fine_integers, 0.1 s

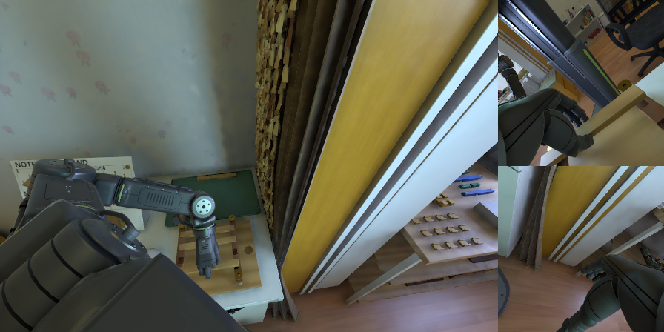R 223 -260 632, -9 -3 -100, 95 29 -10, 81, tips 13 -10 103, 18 89 104, 3 90 105, -11 90 102, -24 88 86. L 215 273 861, -4 -3 -100, 69 72 -5, 15, tips 11 -25 104, 19 -52 106, 5 -53 105, -8 -35 47, -18 -35 43. Base. Head 35 45. Camera 118 48 1494, 58 41 -70, 58 -81 0
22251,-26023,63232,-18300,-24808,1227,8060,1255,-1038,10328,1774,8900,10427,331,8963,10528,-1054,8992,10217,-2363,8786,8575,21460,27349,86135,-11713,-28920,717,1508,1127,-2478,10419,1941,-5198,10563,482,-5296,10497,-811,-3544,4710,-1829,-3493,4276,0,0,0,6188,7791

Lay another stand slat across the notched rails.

22256,-25995,63241,-18297,-24806,1225,8060,1252,-1034,10330,1776,8898,10428,330,8961,10529,-1056,8989,10218,-2364,8784,8576,21288,27216,85792,-11978,-28826,666,3,1418,-4120,9869,1811,-4239,10258,445,-4585,10185,-823,-3469,4767,-1803,-3495,4271,2,18,4,6167,7785
